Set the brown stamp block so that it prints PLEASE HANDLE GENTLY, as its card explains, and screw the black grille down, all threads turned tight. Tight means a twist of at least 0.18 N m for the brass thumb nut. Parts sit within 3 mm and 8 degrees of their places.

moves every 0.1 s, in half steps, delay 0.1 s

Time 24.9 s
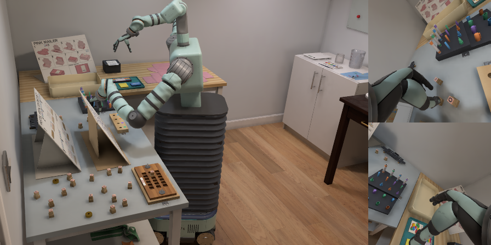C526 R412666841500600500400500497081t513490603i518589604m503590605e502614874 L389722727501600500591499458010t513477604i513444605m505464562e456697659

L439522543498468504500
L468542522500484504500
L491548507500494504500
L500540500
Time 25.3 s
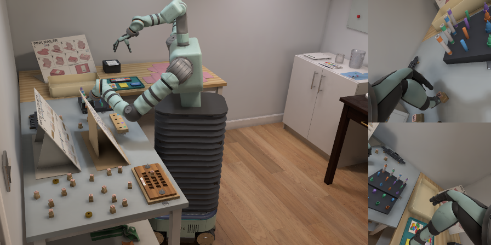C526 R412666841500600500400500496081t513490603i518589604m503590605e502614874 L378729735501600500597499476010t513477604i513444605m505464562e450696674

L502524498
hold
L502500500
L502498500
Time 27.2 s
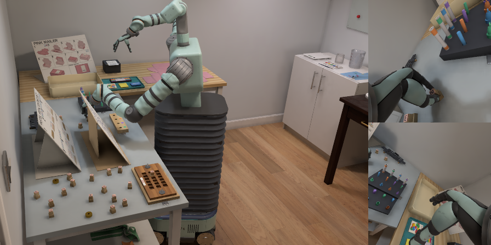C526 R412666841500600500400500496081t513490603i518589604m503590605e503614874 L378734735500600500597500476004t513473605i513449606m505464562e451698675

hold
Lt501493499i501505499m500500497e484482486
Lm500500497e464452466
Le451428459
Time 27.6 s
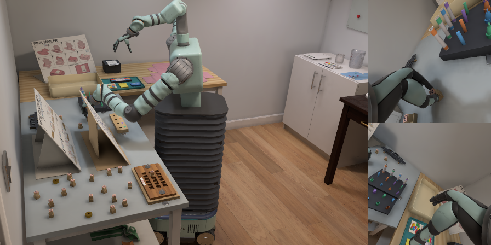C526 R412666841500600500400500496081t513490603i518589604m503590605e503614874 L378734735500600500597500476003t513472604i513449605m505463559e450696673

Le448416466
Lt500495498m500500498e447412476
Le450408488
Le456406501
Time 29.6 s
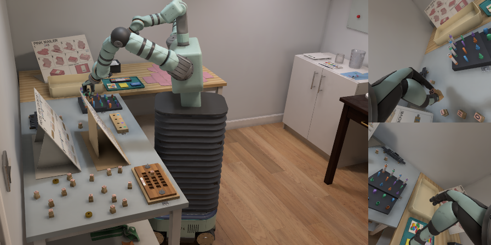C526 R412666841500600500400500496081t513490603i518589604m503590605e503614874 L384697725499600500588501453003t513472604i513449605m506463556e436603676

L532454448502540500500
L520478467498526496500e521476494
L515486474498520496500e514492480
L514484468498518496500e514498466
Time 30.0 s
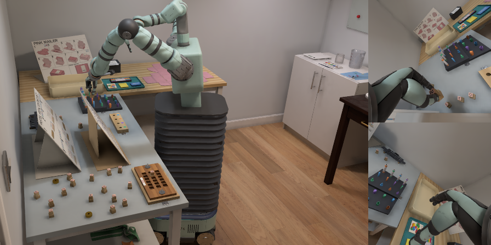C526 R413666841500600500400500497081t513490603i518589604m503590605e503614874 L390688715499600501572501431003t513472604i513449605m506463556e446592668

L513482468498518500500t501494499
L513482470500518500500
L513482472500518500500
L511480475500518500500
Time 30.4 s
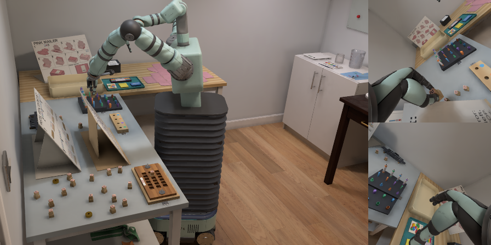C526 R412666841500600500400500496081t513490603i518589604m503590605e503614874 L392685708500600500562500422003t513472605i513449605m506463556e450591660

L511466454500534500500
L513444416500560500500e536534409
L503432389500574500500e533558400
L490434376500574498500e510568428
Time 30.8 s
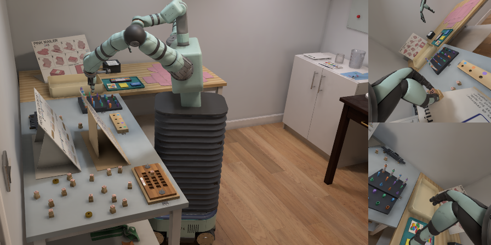C526 R412666841500600500400500496081t513490603i518589604m503590605e503614874 L394676695499600500532500405003t513471605i513449605m506463556e456594647

L483438387500566498500e488558465
L479446404498558498500e471542497
L481454424498550498500
L485462441500542498500
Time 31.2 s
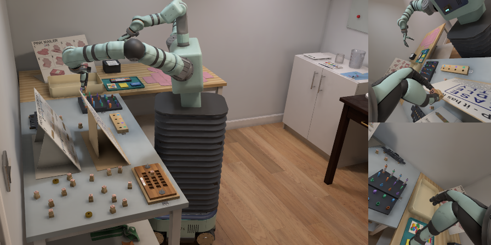C526 R412666840500600500400500497081t513490603i518589604m503590605e503614874 L390664671499600500485500401003t513472605i513449605m506463556e455606637

L492474463500526500500
L498488484498510500500
hold
hold
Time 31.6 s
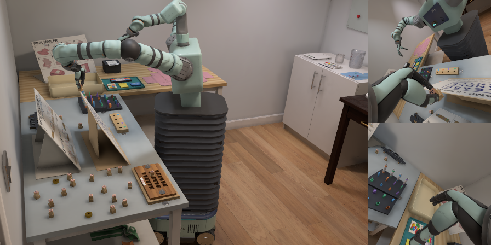C526 R412666841500600500400500496081t513490603i518589604m503590605e503614874 L389660665500600500469500405003t513472605i513449605m506463556e451608641

hold
hold
hold
hold
L504498502
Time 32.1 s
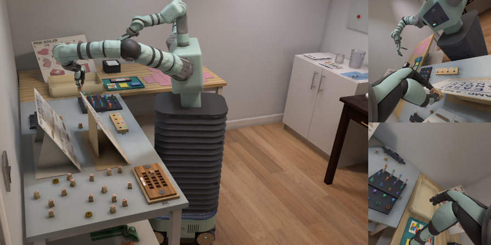C526 R412666841500600500400500496081t513490603i518589604m503590605e503614874 L389660665500600500469499405003t513472605i513449605m506463556e450608641

hold
hold
hold
B500501503
B500503512
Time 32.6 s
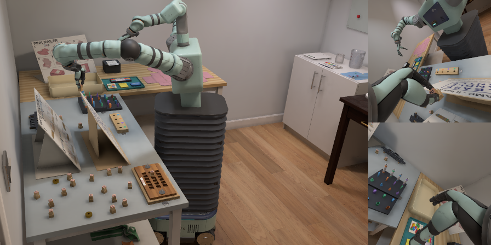C526 R412666841500600500400500496081t513490603i518589604m503590605e503614874 L389660665500600500469499405003t513472605i513449605m506463556e451608641

B500505525
B501507537
L504498494502500500500 B501510547
B500513556
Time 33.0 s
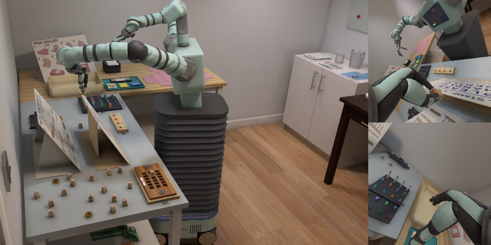C526 R404666829500600500401500488081t513490603i518589604m503590605e493614870 L396659652500600499478499403003t513472605i513449605m506463556e458608635

B500514564
Lt502495498 B501515570
B501516574
L502498500 B500517576
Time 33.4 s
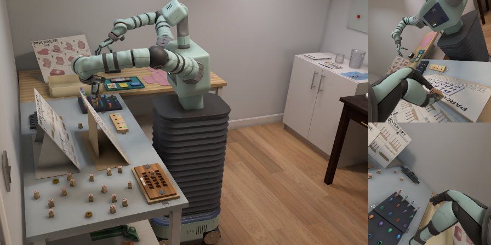C526 R390666798500600500405500468081t513490603i518589604m503590605e471614857 L418660623500600500498500400003t514472605i513449605m506463556e480608619

B500517575
B500516573
B500515568
B501514561
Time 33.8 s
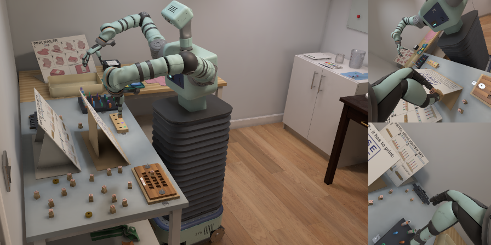C526 R382666761500600500415500447081t513490603i518589604m503590605e447614837 L449660596500600500520500402003t515472604i513449605m506463556e511608607

B501512553
B500509543
Lt499495499 B500507532
B500505520
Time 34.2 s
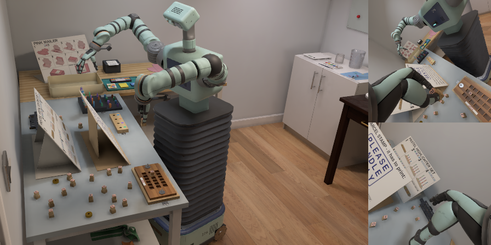C526 R382666735500600500424500435081t513490603i518589604m503590605e433614819 L472660583500600500535500406003t515472604i513449605m506463556e533608603

B500502509
hold
hold
hold
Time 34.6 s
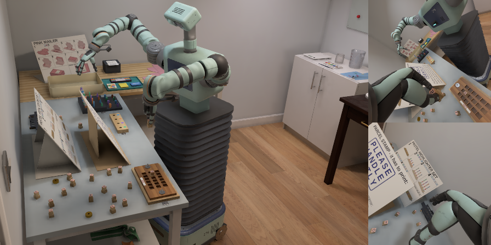C526 R382666731500600500426500433081t513490603i518589604m503590605e430614814 L476660581500600500537500407003t514472605i513449605m506463556e539608602

hold
hold
L504522501497500501500
L505550503493500503500
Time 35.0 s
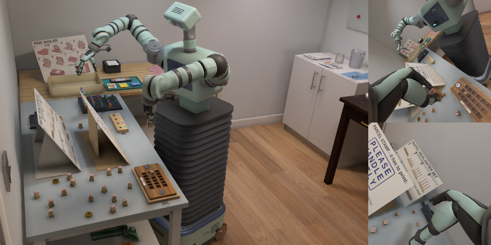C526 R382666731500600500426500433081t513490603i518589604m503590605e430614814 L476660581500600500537500407003t514472605i513449605m506463556e539608602

L505576503492500504500
L508594503491500506500
L508606503488500507500
L508612503486500507500
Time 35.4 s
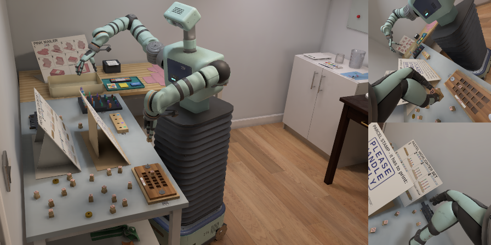C526 R382666731500600500426500433081t513490603i518589604m503590605e430614814 L477679581497600493537495407003t514472605i513449605m506463556e542613600

L508608503487500508500
L507602504488498507500e499538490
L507592504488498507500e492532490
L506578502491500506500e497536493
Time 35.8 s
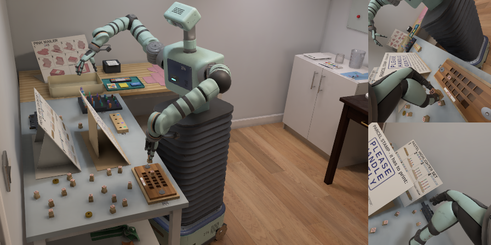C526 R382666731500600500426500433081t513490603i518589604m503590605e430614814 L478704582492598484538488408003t514472605i513449605m506463556e543622597

L505564503492500504500e494532494
L505554503492500504500e493526496
L504540501e497522498
L504526501496500502500e495520497
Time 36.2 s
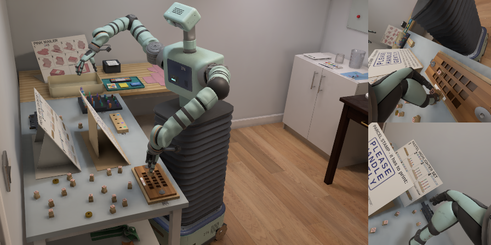C526 R382666731500600500426500433081t513490603i518589604m503590605e430615814 L478718582489597479539485409003t514472605i513449605m506463556e542628596

L503512502
hold
hold
hold
hold
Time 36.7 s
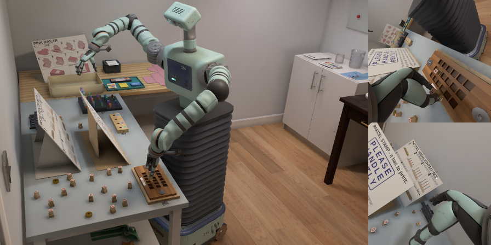C526 R382666731500600500426500433081t513490603i518589604m503590605e430614814 L478721582489597478539484409003t514472605i513449605m506463556e542631595

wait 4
L503496499
hold
hold
hold
L503516499503502499500
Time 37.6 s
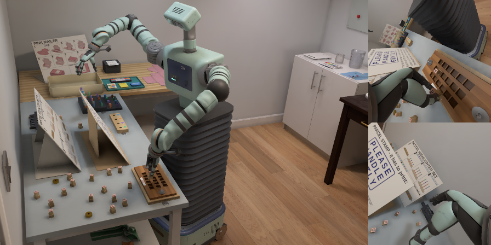C526 R382666731500600500426500433081t513490603i518589604m503590605e430614814 L478720581489597478539484409003t514472605i513449605m506463556e542631595

L504534498506504502500
L502532497504504501500
L503522499
L502512501
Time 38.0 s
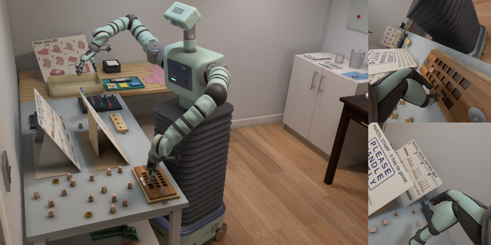C526 R382666731500600500426500433081t513490603i518589604m503590605e430614814 L479726581488597481537487408003t514472605i513449605m506463556e540636595

L503506502
L506502506
L506498509
L503498502509500497500
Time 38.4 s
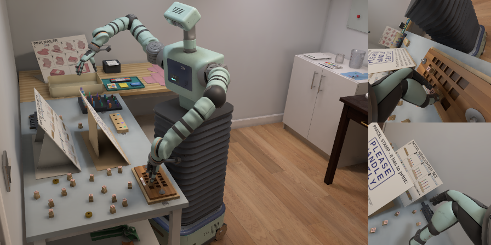C526 R382666731500600500426500433081t513490603i518589604m503590605e430614814 L479729581488597481536487408003t514472605i513449605m506463556e540637595

L501500496520500492500
L497502493524500489500
L497502491523500491500
L498504492520500492500
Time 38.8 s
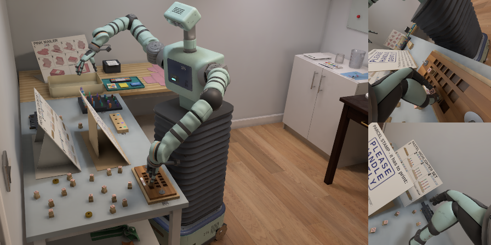C526 R382666731500600500426500433081t513490603i518589604m503590605e430614814 L479729581493600493536496407003t513472605i513449605m506463556e535642595

L497504493517500492500
L498504496511500495500
L501504498
L503502499
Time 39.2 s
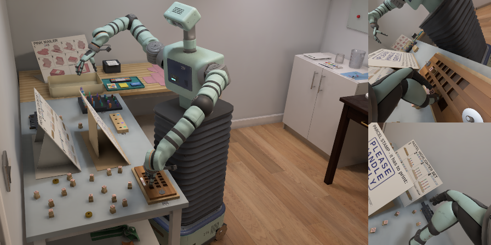C526 R382666731500600500426500433081t513490603i518589604m503590605e430614814 L478731580499600506536506407003t513472605i513449605m506463556e528650598

hold
L502498501
hold
hold
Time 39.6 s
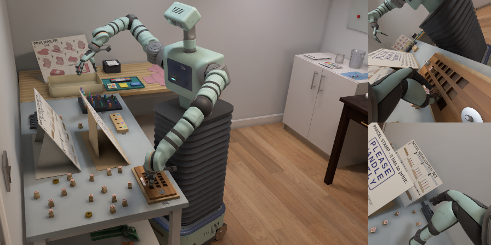C526 R382666731500600500426500433081t513490603i518589604m503590605e430614814 L478731580499600506536506407003t513472605i513449605m506463556e527651598

hold
Ri499500500m500494500
Ri498500500m500472495
Ri496500500m501453477
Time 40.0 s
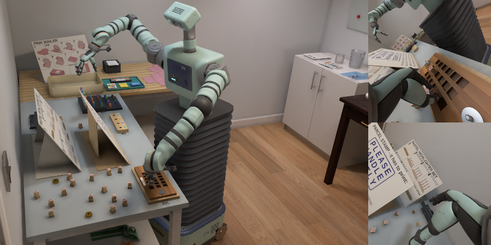C526 R382666731500600500426500433081t513490603i518589604m503588605e430614814 L478731580499600506536506407003t513472605i513449605m506463556e527651598

Ri496500500m502458464
Rm503477467
hold
hold
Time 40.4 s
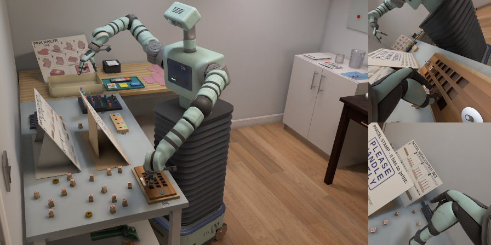C526 R382666731500600500426500433061t513490603i513588604m505538572e430614814 L478731580499600506536506407003t513472605i513449605m506463556e527651598

Rm500500495
Lt500496499i500505499
Lt500499500i500502500
Lt500501500i500499500
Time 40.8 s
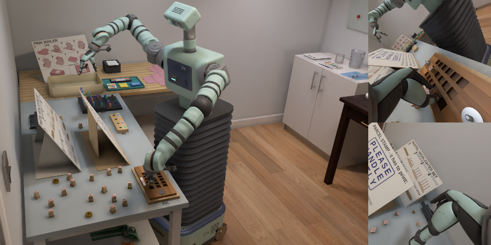C526 R382666731500600500426500433060t513489603i513588604m505537563e430614814 L478731580499600506536506407003t513472605i513449606m506463556e527651598

Lt500501500
Lt500502500i500498500
Lt500503500i500498500
Lt500503500i500497500
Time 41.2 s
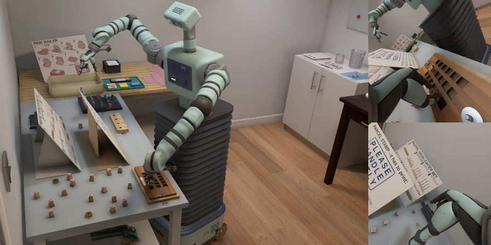C526 R382666731500600500426500433060t513489603i513588604m505537562e430614814 L478731580499600506536506407005t513473605i513447606m506463556e527651598

Lt500503500m500500502
Li500499500m500500504
Lm500500504
Lm500500504
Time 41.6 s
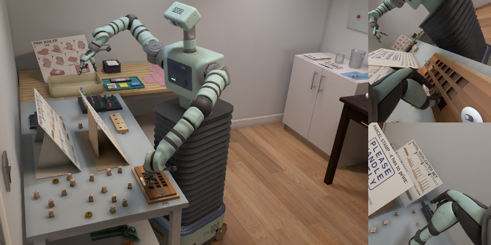C526 R382666731500600500426500433060t513489603i513588604m505537562e430614814 L478731580499600506536506407010t513476605i513444606m506464558e527651598

Lm500500502e508514498
Lm500500502e521526497
Le523532498
Le521534502
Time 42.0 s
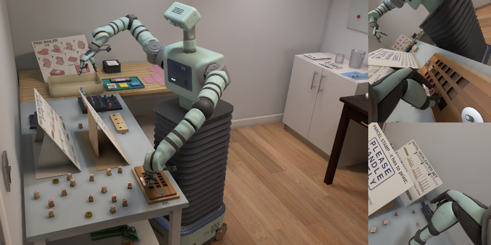C526 R382666731500600500426500433060t513489603i513588604m505537562e430614814 L478731580499600506536506407010t513477605i513444606m506464561e530653597

Le517536504
Le514536504
Le512538508
Le508538510
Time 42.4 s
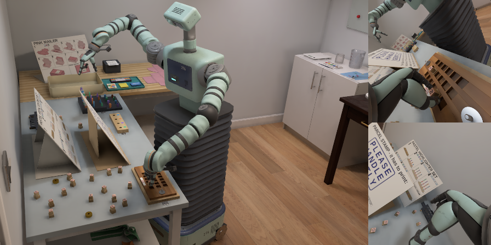C526 R382666731500600500426500433060t513489603i513588604m505537562e430614814 L478731580499600506536506407010t513477605i513444606m506464562e534660598

Le505536511
Le501536513
Le498536513
Le496534514
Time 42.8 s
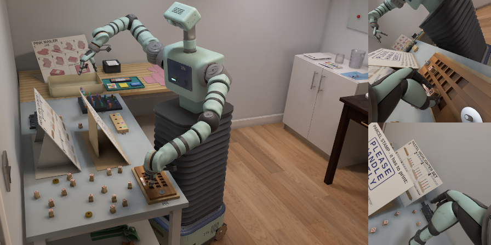C526 R382666731500600500426500433060t513489603i513588604m505537562e430614814 L478731580499600506536506407010t513477605i513444606m506464562e536668600

L501480503
L502452501e512494496
L502422501
L502398501
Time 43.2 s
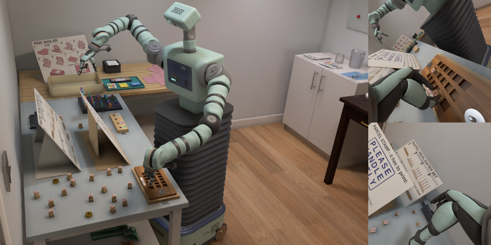C526 R382666731500600500426500433060t513489603i513588604m505537562e430614814 L478726579499600506536506407010t513477605i513444606m506464562e538672601

L505382503502496501500
L509374504502488501500
L517372504501478498500
L526372505501464498500e549468491
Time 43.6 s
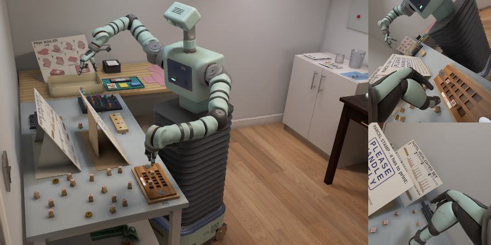C526 R382666731500600500426500433060t513489603i513588604m505537562e430614814 L479702580498600505540505409010t513477605i513444606m506464562e545662597

L537374505501448498500e560482496
L547378505501436496500
L553384506501424496500
L558388507502414497500
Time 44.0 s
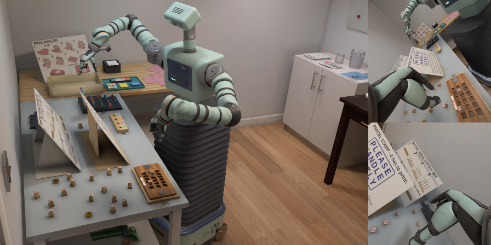C526 R382666731500600500426500433060t513489603i513588604m505537562e430614814 L486675580499600503571503429010t513477605i513444606m506464562e559656596

L562392507501410498500e572480514
L561394509499410497500e562470515
L559398508499412497500e555454515
L557402509499414497500e543442514
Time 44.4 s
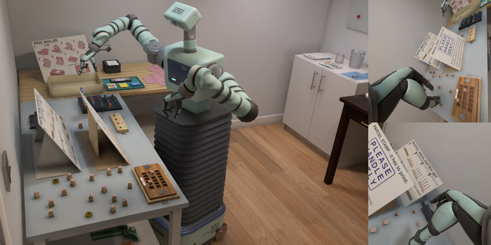C526 R382666731500600500426500433060t513489603i513588604m505537562e430614814 L499651582499600502599501489010t513477605i513444606m506464562e575651599

L552410508501422498500
L546418506500430500500e526438515
L539434506498442499500e519442515
L533444505498452499500e516446515
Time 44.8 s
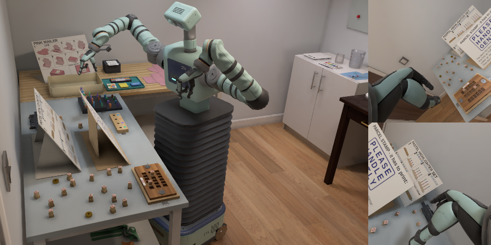C526 R382666731500600500426500433060t513489603i513588604m505537562e430614814 L510631583499600501588500547010t513477605i513444606m506464562e584638602

L524462504500470500500
L511482502500488500500
hold
hold
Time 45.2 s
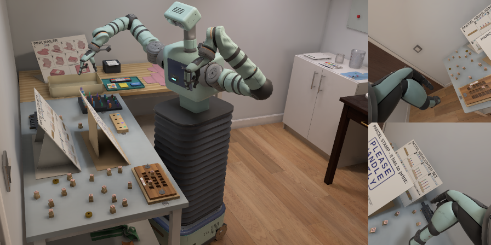C526 R382666731500600500426500433060t513489603i513588604m505537562e430614814 L515623584499600500574500567010t513477605i513444606m506464562e586630605

hold
hold
R502498501498502499500
R497500501496508495500
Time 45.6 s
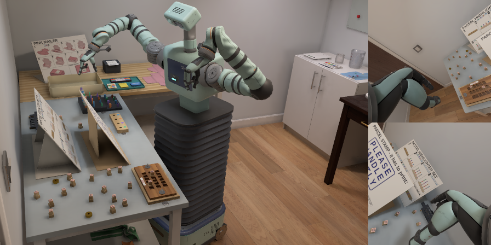C526 R382666731500600500425500433060t513489603i513588604m505537562e430614814 L515624583500600500574500567010t513477605i513444606m506464562e586630605

R494502498493518486500
R490506493488532475500
R482512491483546467500
R477516487479558460500
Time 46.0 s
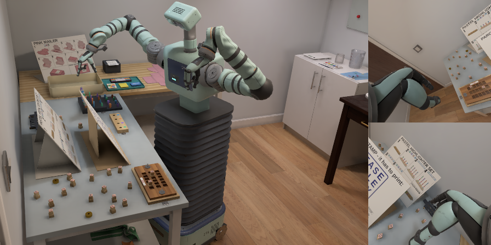C526 R380667730514599491415507448060t513489603i513588604m505537562e427615813 L515624583500600500574500567010t513477605i513444606m506464562e586630605

R472518484477570451500
R467522481476582446500
R462526477477592440500 L503498502
R459532478481602435500
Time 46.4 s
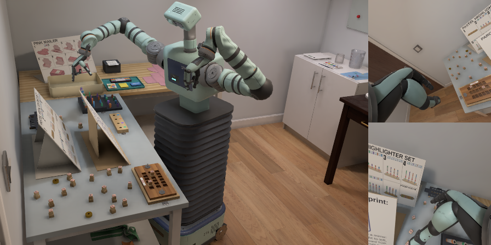C526 R374672724537584459408539497060t513489603i513588604m505537562e420618808 L515624583499600500574500567010t513477605i513444606m506464562e586630605

R458538477485610432500e456526457
R457542479491618430500e456522450
R458546480498622430500e457524445
R463550483506622430500e461524443
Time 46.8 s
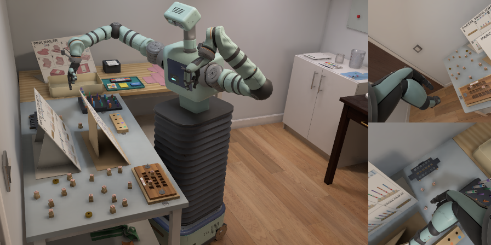C526 R363680718523560423465579551060t513489603i513588604m505537562e410624798 L515624583500600500574500567010t513477605i513444606m506464562e586630605

R471552486513622429500
R480550487521622432500
R487546487526618436500
R495542489529612438500e474522435
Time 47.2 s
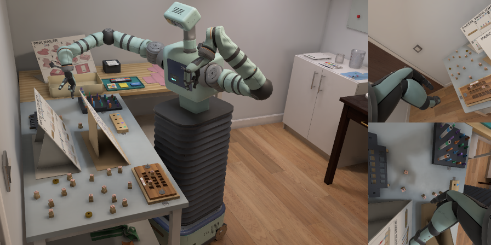C526 R356693715484567428559565548060t513489603i513588604m505537562e402630785 L515624583500600500574500567010t513477605i513444606m506464562e586630605

R503536488531606442500
R510526485535596447500
R514520485535586451500
R515512484531576456500
